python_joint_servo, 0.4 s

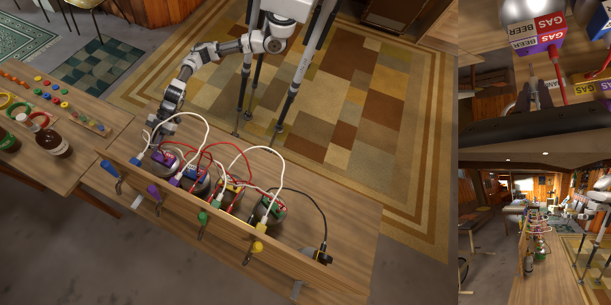R joints 74 68 -77 98 -130 53 -158, 892 -238 272, 82 0 -57, 0 100 -1, 16. Torso joints 665. Base. Camera 1172 204 1085, -44 -17 -88, -45 89 5
arm.servo_j([1.297, 1.189, -1.343, 1.707, -2.265, 0.917, -2.759])
arm.gripper.move(0.016)
torso.move(0.665)
base.move(0.000, 0.000, 0.000)

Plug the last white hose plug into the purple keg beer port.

arm.servo_j([1.308, 1.207, -1.416, 1.687, -2.274, 0.846, -2.727])
arm.gripper.move(0.000)
torso.move(0.664)
